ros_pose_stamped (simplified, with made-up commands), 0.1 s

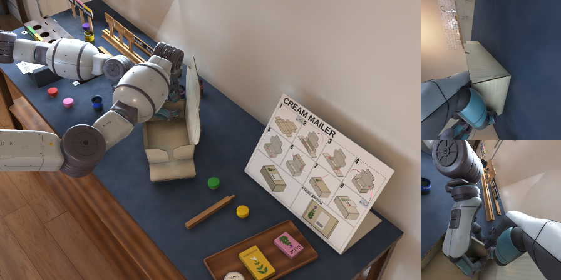R 861 151 99, 10 -16 -98, 26 96 -13, 0, tips 20 51 151, 31 61 153, 6 62 154. L 860 151 38, 86 -8 -51, 14 99 9, 19, tips 22 -41 152, 30 -83 154, 6 -77 154. Base. Camera 502 -1241 1324, 24 66 -71, 94 -34 0
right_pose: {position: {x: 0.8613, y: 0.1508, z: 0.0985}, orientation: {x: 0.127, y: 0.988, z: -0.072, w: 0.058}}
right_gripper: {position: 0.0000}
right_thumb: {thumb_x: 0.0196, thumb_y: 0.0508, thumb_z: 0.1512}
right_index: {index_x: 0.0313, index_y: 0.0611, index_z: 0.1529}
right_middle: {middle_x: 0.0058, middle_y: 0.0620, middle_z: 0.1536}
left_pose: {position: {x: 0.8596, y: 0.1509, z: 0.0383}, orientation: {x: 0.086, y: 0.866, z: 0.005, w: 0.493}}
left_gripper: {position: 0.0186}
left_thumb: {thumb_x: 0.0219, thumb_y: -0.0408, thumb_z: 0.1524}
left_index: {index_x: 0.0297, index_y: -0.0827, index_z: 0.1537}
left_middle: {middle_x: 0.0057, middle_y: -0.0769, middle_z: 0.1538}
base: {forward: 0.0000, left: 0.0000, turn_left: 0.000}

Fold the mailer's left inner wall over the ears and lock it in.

right_pose: {position: {x: 0.8616, y: 0.1495, z: 0.0882}, orientation: {x: 0.127, y: 0.987, z: -0.074, w: 0.058}}
right_gripper: {position: 0.0003}
right_thumb: {thumb_x: 0.0200, thumb_y: 0.0491, thumb_z: 0.1517}
right_index: {index_x: 0.0313, index_y: 0.0650, index_z: 0.1544}
right_middle: {middle_x: 0.0059, middle_y: 0.0634, middle_z: 0.1538}
left_pose: {position: {x: 0.8614, y: 0.1524, z: 0.0368}, orientation: {x: 0.085, y: 0.864, z: 0.004, w: 0.497}}
left_gripper: {position: 0.0016}
left_thumb: {thumb_x: 0.0224, thumb_y: -0.0492, thumb_z: 0.1499}
left_index: {index_x: 0.0297, index_y: -0.0774, index_z: 0.1528}
left_middle: {middle_x: 0.0057, middle_y: -0.0751, middle_z: 0.1531}
